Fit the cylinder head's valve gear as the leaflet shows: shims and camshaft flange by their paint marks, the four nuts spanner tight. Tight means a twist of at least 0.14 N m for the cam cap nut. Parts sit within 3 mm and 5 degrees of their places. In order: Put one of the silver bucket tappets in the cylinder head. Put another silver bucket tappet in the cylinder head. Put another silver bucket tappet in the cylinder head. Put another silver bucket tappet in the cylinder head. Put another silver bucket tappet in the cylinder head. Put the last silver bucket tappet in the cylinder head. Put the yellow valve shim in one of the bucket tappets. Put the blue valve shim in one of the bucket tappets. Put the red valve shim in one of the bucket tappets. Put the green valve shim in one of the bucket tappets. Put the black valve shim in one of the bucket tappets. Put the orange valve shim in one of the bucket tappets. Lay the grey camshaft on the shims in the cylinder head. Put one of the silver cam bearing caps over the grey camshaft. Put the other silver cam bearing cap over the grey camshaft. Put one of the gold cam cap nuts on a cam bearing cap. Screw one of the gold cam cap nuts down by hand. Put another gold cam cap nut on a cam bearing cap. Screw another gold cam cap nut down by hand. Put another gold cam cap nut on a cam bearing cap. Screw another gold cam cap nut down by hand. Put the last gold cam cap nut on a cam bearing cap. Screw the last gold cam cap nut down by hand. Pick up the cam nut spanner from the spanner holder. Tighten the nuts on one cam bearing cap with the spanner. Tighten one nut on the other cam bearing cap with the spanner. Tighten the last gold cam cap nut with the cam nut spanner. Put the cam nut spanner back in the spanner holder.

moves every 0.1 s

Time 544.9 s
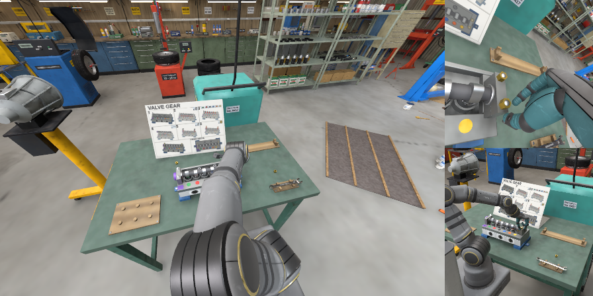C544 R520630356500600500544500590008t513525605i513554606m505536562e498558258

R482500515
R478500501i500501500
R480500489t505505500
R493500481t506507499
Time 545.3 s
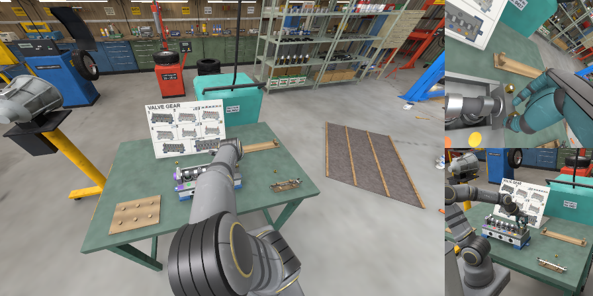C544 R514630358500600500544500590010t512523605i513554606m505536562e497559259

R508500478t502503500
R519499488t500500499
R525500499t499499500
R521501511i499493499
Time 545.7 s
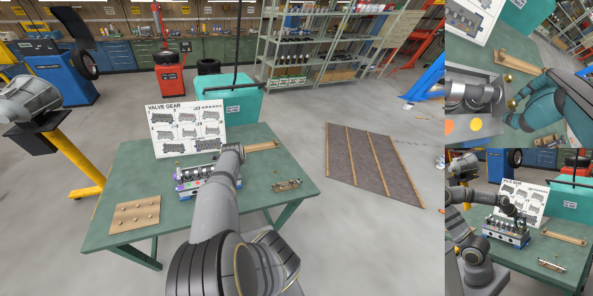C544 R516630354500600501544500590011t513525604i513560607m505536562e498559255

R509500521i500494499
R493500522i500498499
R482500515
R478500501i500501500
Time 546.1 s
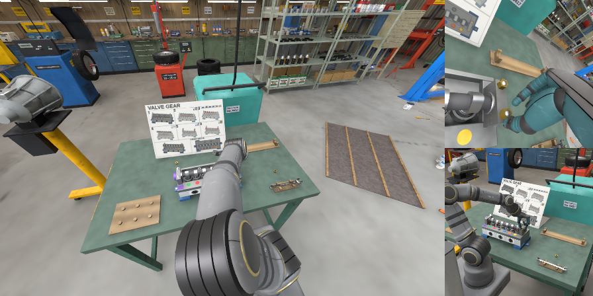C544 R518630359500600500544500590012t508520605i513553605m505536562e499558261

R480500489t505505499
R493500481t506507499
R508500478t502503499
R519499488t501500500
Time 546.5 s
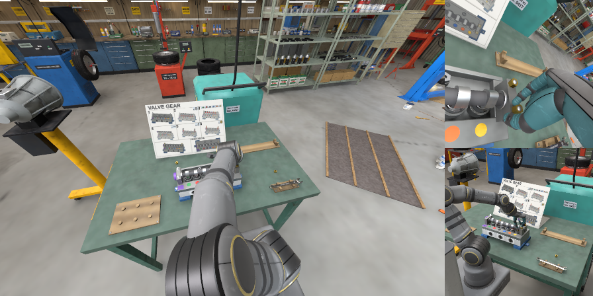C544 R514630355500600501544499590008t513526604i514556606m505536562e497560256

R525501499t499499501e506495504
R521501511i499493499
R509500521i499494499
R493500522i500499500
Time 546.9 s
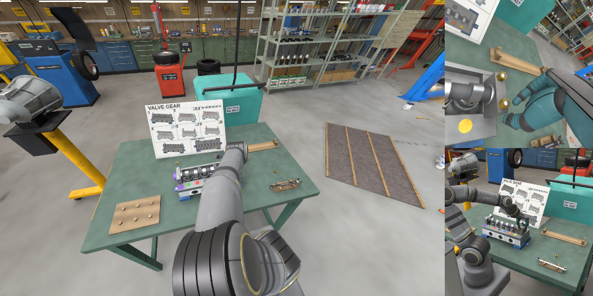C544 R520630356500600500544500590008t512524605i513554605m505536562e499558258

R482500515
R478499501t502502499i500501500
R480499489
R493500481t507507499
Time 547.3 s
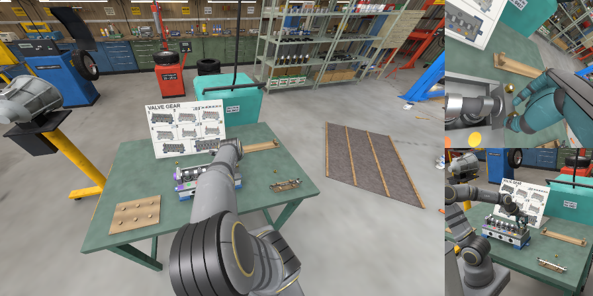C544 R514630358500600500544500590010t511523605i513554605m505536562e497559259

R507500478t502503499
R519500488t500501500
R525501498t499499500
R523501501i499493499
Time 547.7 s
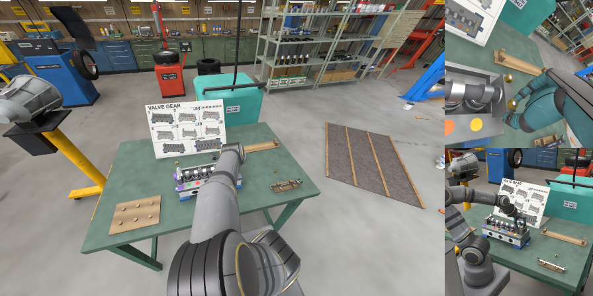C544 R517630353500600500544500590010t513525604i513558606m505536562e499559255

Ri500494499
R506500503i500498500
hold
Ri500501500
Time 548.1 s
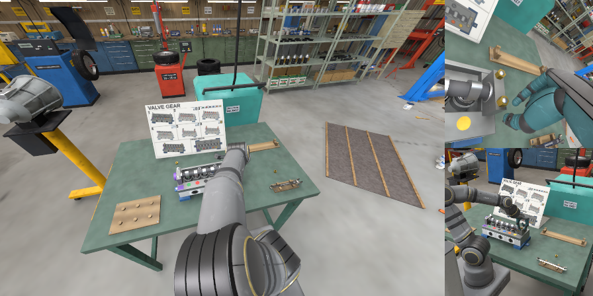C544 R521630354500600500544500590008t513525604i513553605m505536562e500558257

hold
R500498501t500497500i500503500
R499492501500499500500t500496500i500504500
R497485502500496500500t500497500
R493483504500490500500
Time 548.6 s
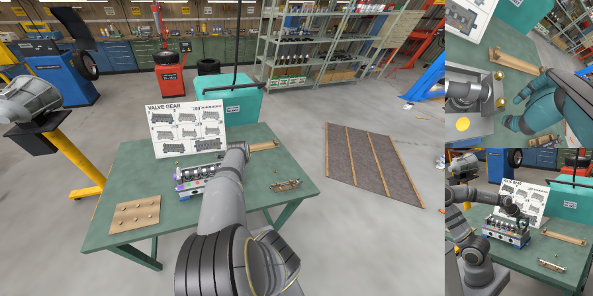C544 R520628354500600500544500590013t513521604i513557605m505536562e500558256

R488486506500483500500
R479490509500474500500
R468493512500466500500
R454495517500461500500
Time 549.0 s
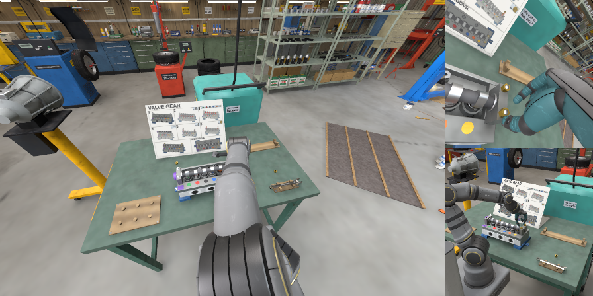C544 R516625356500600500527500596013t513521604i513558605m505536562e508554256

R443497521500460500500
R438498524500461500500
R437500524500462501500
R439501523500461501500
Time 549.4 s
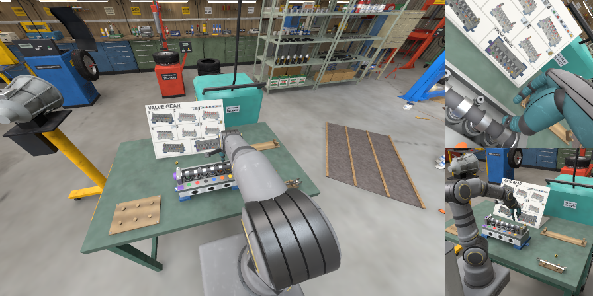C544 R500624362501600500486500599013t513521604i513558605m505536562e520550266

R441504522500459501500
R442506522500457501500e553513575
R444509522500457501500
R449512520500461502500
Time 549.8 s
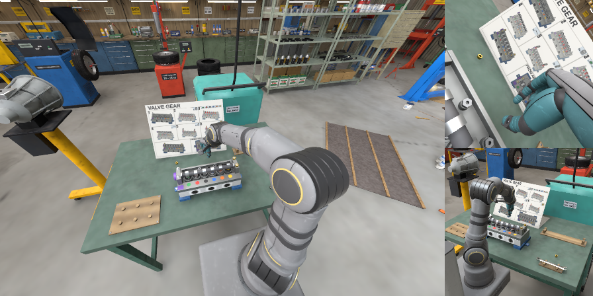C544 R480625369501600499441501581013t513521604i513558605m505536562e535552287

R454514518501466502500
R457517517501477501500
R456520517
R450525518
